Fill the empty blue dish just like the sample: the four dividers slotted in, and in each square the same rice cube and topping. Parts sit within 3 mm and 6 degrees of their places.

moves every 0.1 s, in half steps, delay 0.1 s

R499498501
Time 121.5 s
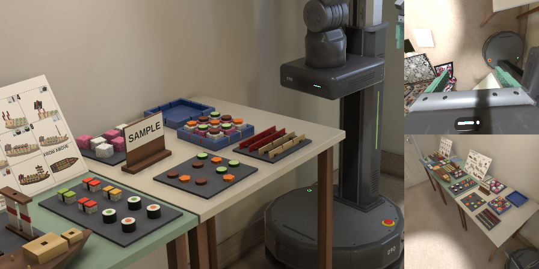C522 R654639734500600500435500576110e625528804

B500502499
B499507495
B499515490
B498523485
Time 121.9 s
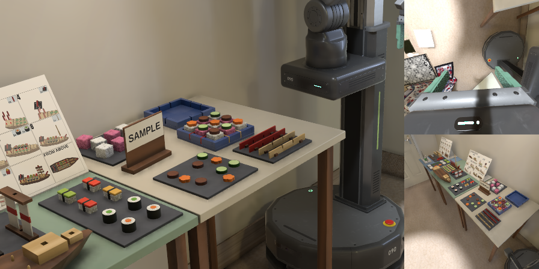C522 R655639731500600500436500577110e626528801

B498530480
B497536476
B497542472
B497548468
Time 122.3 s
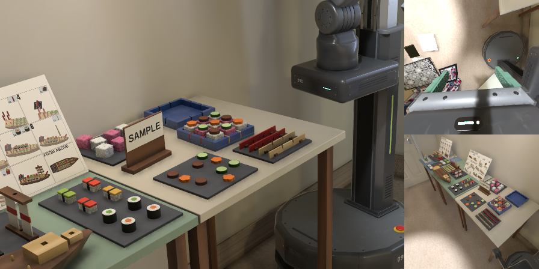C522 R658639718500600500442500581110e634528789

B497553464
B497558461
B497562458
B497565456
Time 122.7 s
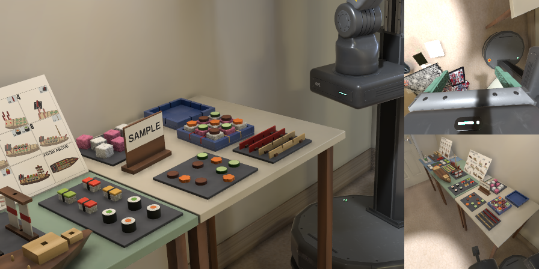C522 R660639694500600500452500588110e645528769

R497500501 B496567455
B496569454
B497570453
B497571452
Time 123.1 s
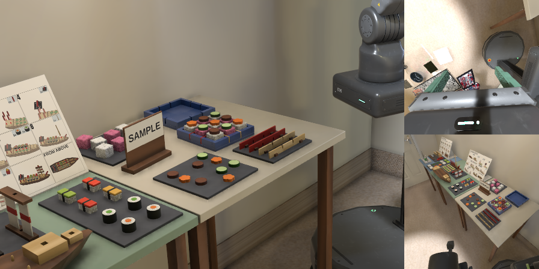C522 R658639667500600500465500594110e654528742

B497570453
B496568454
B496566455
B497563457
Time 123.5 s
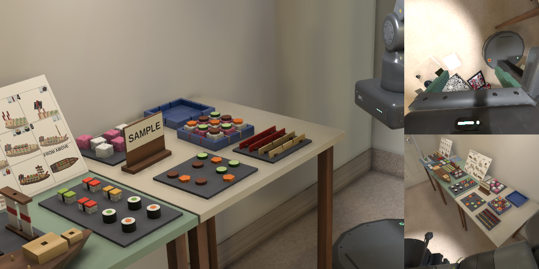C522 R653639640500600500479500598110e659528715

B497560460
B497556463
B497550466
B497544470
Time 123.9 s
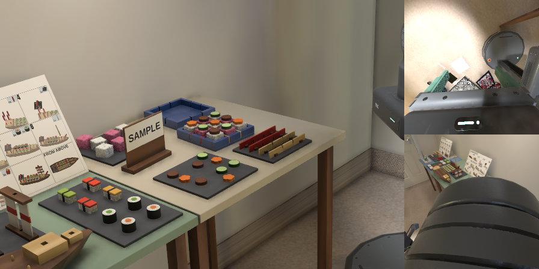C522 R645639618500600500490500600110e661527693

B497539474
B498533478
B498525483
B498518488
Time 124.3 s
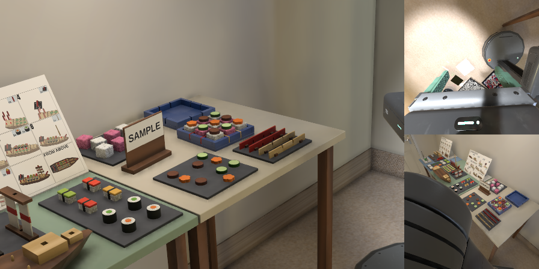C522 R640639606500600500497500600110e660527679

B499511492
B500505496
B502505496
B506511490
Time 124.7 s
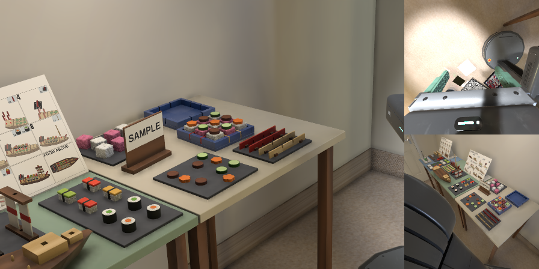C522 R638639603500600500499500600110e660527676

B510519482
B513526475
B516533469
B520539463
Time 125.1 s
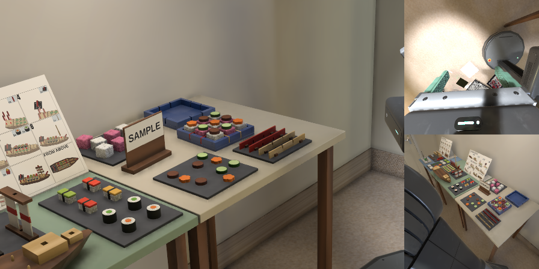C522 R625639595500600500506500600110e652528666

B524544457
B526549452
B528553448
B530556445
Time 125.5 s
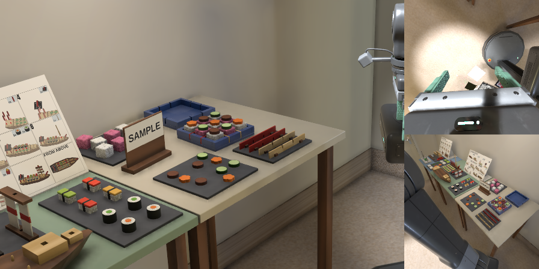C522 R596639583500600500521500598110e633528649

B532558443
B533560441
B533561441
B533560441
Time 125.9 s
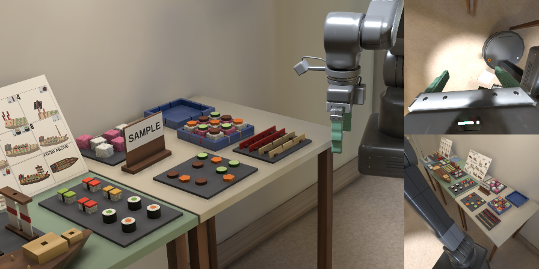C522 R559639574500600500538500592110e608528632

B533559442
B531557444
B529554447
B527550451
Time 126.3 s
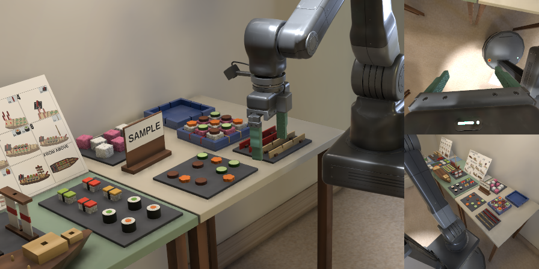C522 R522639571500600500553500585110e581527621

B524546456
B521541461
B518535466
B515528472
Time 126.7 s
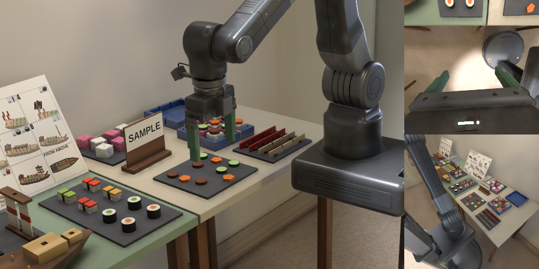C522 R496639573500600500563500577110e560527615

B511521479
B507514487
B503507494
hold
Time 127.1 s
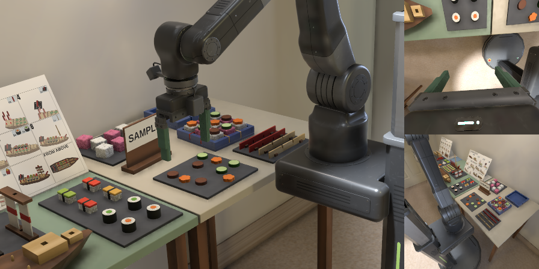C522 R486639575500600500567500574110e552527614

hold
hold
hold
hold
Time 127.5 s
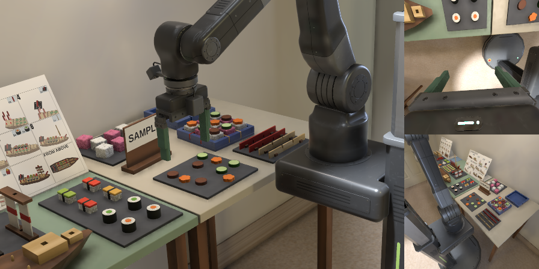C522 R487639575500600500567500574110e552528614

hold
R504498533500500500460
R507496565500500500460
R510494593500500500460
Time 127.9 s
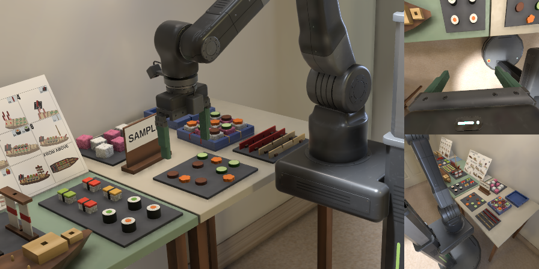C522 R487639582500600500567500574110e554526617

R510494612
R511492619500500500460
R511492619500500500460
R512492618501500502463
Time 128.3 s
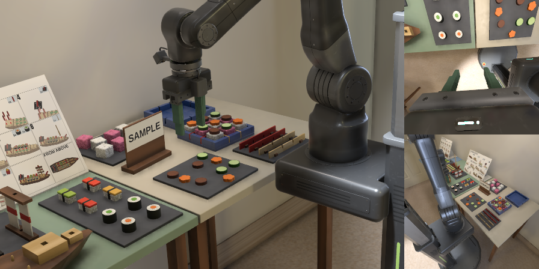C522 R490638607500600499567501574037e560523628

R513492619
R512494620
R511494619
R511494619
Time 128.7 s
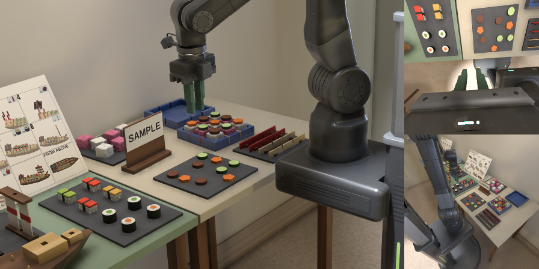C522 R492636633500600499567501574021e566522636

R512496620
R512498620
R511500619
R511504619
